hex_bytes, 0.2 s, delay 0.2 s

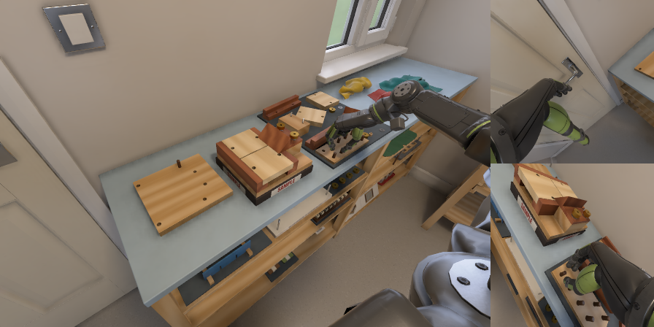R 300 452 555, -5 100 3, -92 -6 40, 18, tips 15 30 124, 24 63 125, 6 64 125, -10 40 66, -21 39 60. L -499 195 180, 0 100 0, 45 0 -89, 96, tips 15 12 123, 21 -106 124, 4 -106 125, -13 -107 122, -28 -104 102. Base. Camera 513, 0 69 73, 100 0 0

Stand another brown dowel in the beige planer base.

80D7FF809800800800CE8800800800800800800800800800800800800800800800800800800800800800000800800800800800800800800800800800800800800800800800800
